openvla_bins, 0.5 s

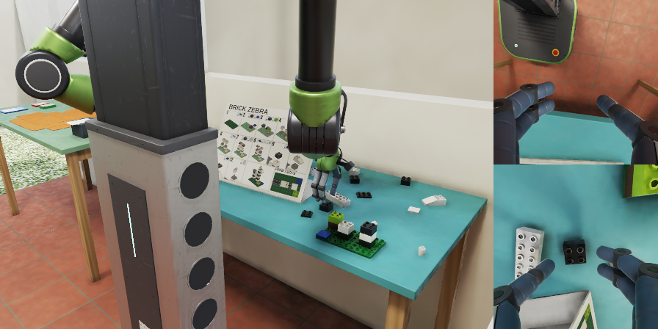R 251 93 1236, 2 94 35, -68 27 -68, 50, tips 0 -34 146, 12 33 147, -12 33 146. L -200 48 1151, 2 94 35, -78 -20 59, 50, tips 0 34 145, 12 -33 146, -12 -33 146. Base. Camera 581, -2 -94 -35

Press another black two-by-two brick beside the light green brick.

129 150 137 128 128 128 64 128 136 128 128 120 128 128 121 128 128 128 128 128 128 128 100 128 128 128 128 128 128 128 128 128 128 128 128
